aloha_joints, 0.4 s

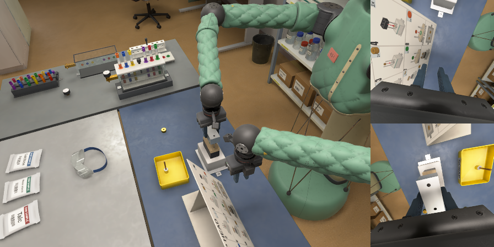R joints 97 19 -100 95 95 -82 -19, 769 86 996, 0 0 -100, 100 7 0, 43. L joints 118 56 -122 108 101 -77 -39, 748 348 1039, 0 0 -100, -100 -7 0, 29. Torso joints 675. Camera 1017 800 1863, -13 -67 -73, -96 26 -6
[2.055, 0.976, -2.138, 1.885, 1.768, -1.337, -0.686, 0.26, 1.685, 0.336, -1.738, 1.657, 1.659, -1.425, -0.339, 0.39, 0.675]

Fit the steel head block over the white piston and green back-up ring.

[2.055, 0.976, -2.138, 1.885, 1.767, -1.336, -0.685, 0.26, 1.676, 0.336, -1.741, 1.659, 1.650, -1.419, -0.337, 0.29, 0.676]
